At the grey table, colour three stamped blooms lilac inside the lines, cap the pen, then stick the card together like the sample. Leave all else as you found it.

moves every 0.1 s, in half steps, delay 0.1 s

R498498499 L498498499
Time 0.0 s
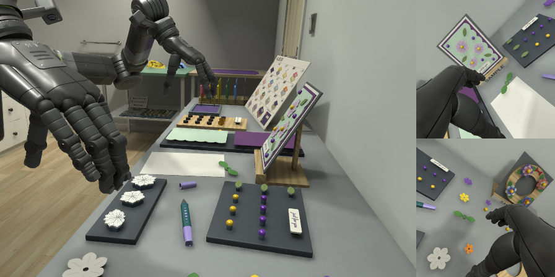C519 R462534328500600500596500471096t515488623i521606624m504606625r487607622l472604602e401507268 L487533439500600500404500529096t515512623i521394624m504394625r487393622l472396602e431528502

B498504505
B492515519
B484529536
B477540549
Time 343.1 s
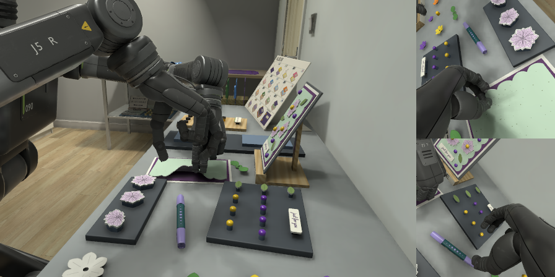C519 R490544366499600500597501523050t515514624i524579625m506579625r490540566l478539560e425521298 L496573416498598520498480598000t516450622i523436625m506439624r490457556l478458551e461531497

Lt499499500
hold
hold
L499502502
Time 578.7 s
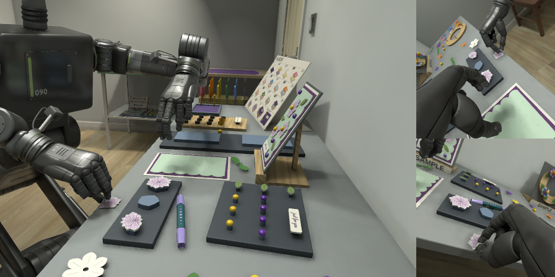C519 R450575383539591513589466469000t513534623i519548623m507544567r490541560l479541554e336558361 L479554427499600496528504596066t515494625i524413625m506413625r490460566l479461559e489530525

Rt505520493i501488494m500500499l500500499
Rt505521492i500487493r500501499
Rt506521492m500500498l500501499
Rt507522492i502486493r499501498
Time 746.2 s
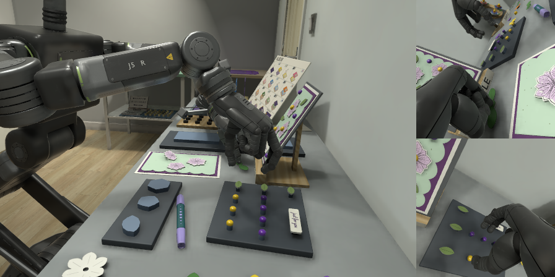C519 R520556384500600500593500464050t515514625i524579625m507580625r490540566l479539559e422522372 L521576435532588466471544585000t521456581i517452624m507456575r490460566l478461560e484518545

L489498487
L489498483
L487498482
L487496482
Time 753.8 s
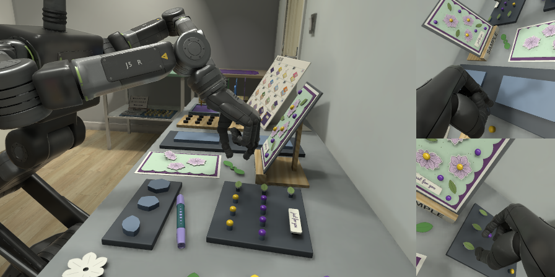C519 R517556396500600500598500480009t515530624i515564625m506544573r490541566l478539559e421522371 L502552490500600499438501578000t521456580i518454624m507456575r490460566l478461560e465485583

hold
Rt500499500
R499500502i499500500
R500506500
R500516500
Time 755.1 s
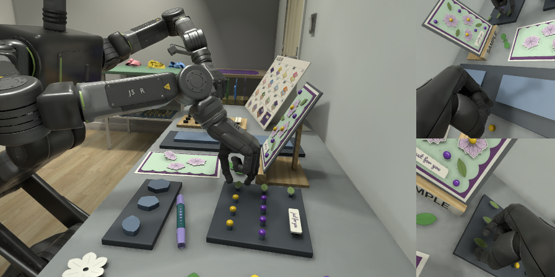C519 R518572396500600500598500480012t515528624i515566626m506543574r490540566l478539560e420530371 L502552490500600499438500578000t521456580i518454624m507456575r490460566l478461560e465485583

R497502501
hold
hold
Rt500503500i500497500
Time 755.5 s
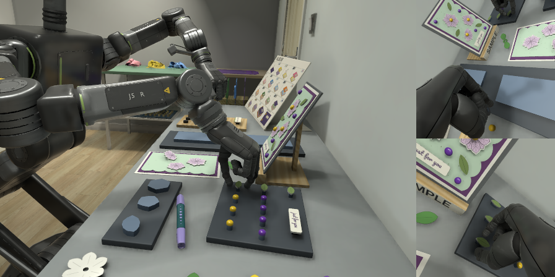C519 R518573396500600500598500480012t515528624i515566626m506543574r490540566l478539560e420530371 L502552490500600499438500578000t521456580i518454624m507456575r490460566l478461560e465485583

Rt500505500i501494500
Rt500505500
Rt500505500i501494500
Rt500504500i500494500
Rt500504500i500498500
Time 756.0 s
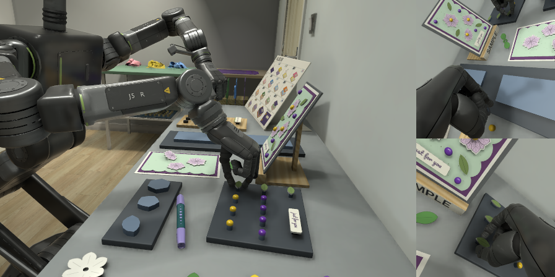C519 R518573396500600500598500480004t515533625i516560626m506543574r490540566l478539560e420530371 L502552490500600499438500578000t521456580i518454624m507456575r490460566l478461560e465485583

Rt500503499i500496498
Rt500505498i501493497m500500497r500500497l501500498
hold
Rt500507498i501492498m500500497r500500497l501500497
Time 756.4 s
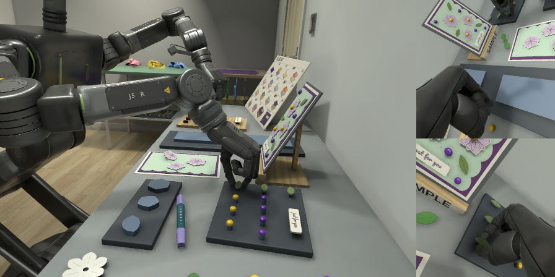C519 R518573396500600500598500480002t515534624i516558625m506544573r490540564l479539559e420530371 L502552490500600499438500578000t521456580i518454624m507456575r490460566l478461560e465485583

Rt501508498m500500497r500500497l501500497
Ri501494499m500500497r500500497
hold
Rt501507498i501493498m500500497r500501498l500501499
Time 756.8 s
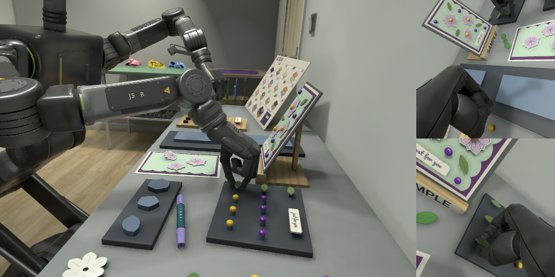C519 R518573396500600500598500480002t515534624i516558626m506544569r490540561l479539555e420530371 L502552490500600499438500578000t521456580i518454624m507456575r490460566l478461560e465485583

hold
hold
R498494499m500500499r499501499l500501499
R497490501
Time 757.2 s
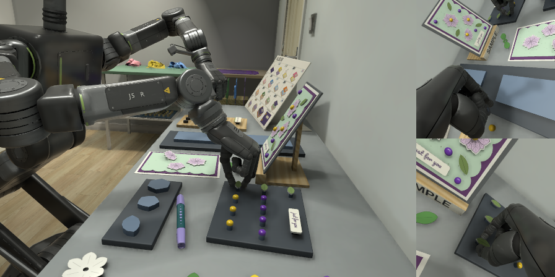C519 R518572396500600500598500480002t515534624i516558626m506544567r490541559l479540554e420530371 L502552490500600499438500578000t521456580i518454624m507456575r490460566l478461560e465485583

R499486502
R499482502
R500472500e504482500
R497464501
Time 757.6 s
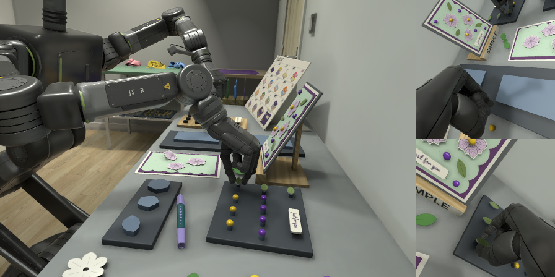C519 R518569396500600500598500480002t515534624i516558626m506544567r490542559l479541554e420528371 L502552490500600499438500578000t521456580i518454624m507456575r490460566l478461560e465485583

R497460501
R497464501
R498474499
hold
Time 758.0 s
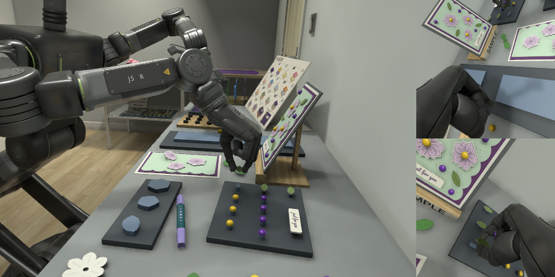C519 R518562396500600500598500480002t515534624i516558626m506544567r490542559l479541554e421525371 L502552490500600499438500578000t521456580i518454624m507456575r490460566l478461560e465485583

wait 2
R499498502
R496498503
R490498506500502500500
R482498509500506500500
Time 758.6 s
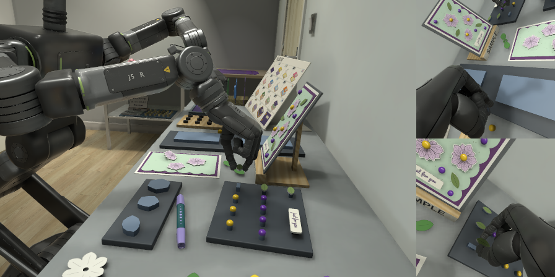C519 R517562396500600500598500480002t515534624i516558626m506544567r490542559l479541554e420525371 L502552490500600499438500578000t521456580i518454624m507456575r490460566l478461560e465485583

R469496520500510500500
R456496529500514500500
R439496540500520500500
R425498549500526500500
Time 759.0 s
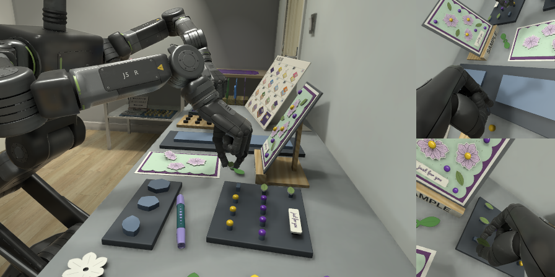C519 R511562400500600500596500472002t515534624i516558626m506544567r490542559l479541554e417526369 L502552490500600499438500578000t521456580i518454624m507456575r490460566l478461560e465485583

R415496555500530500500e488496492
R412496556500530500500e496494498
R412496558499532502500e504496502
R412498558501532503500
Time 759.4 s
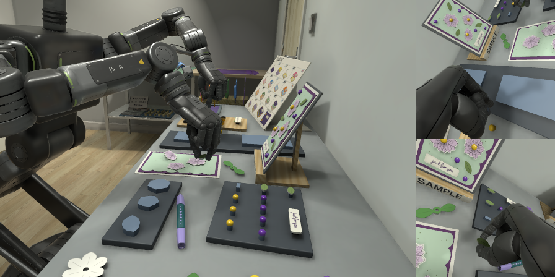C519 R494562411501600500588499453002t515534624i516558626m506544567r490542559l479541554e416525367 L502552490500600499438500578000t521456580i518454624m507456575r490460566l478461560e465485583

R414498557501530503500
R418498554499528502500e524482515
R431496546499524502500e524464515
R445496537499520502500e522460514
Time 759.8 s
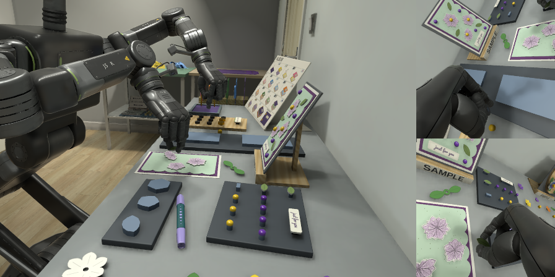C519 R477562422501600500577499436002t515534624i516558626m506544567r490542559l479541554e419522370 L502552490500600499438500578000t521456580i518454624m507456575r490460566l478461560e465485583

R461498527501514503500e519472512
R476500517e512482508
R487498507500504500500e505490503
R495496502500502500500
